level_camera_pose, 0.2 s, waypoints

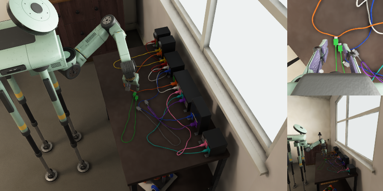R -103 1401 1223, 6 97 26, 97 0 -23, 44. Base. Camera 1483, -2 77 64, 100 3 0
R474850556506597526597500477044 B500500500

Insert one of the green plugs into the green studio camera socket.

R475851555506597525597500476044
